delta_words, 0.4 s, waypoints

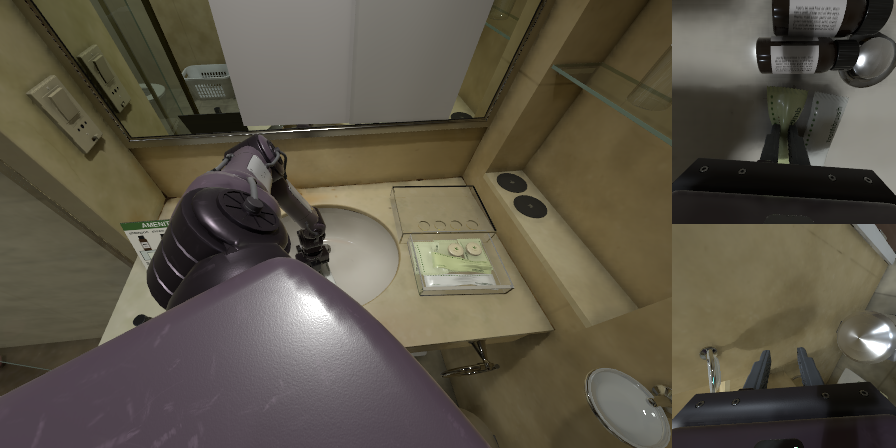R 346 607 -157, 80 58 18, -49 79 -36, 36. L -87 866 434, -4 99 -12, 90 8 42, 11. Base. Head 57 52. Camera 1494, 0 79 61, 100 0 0

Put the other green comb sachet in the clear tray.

R right 0 tipaway 0 L right 0 tipaway 0 close 5 B500500500
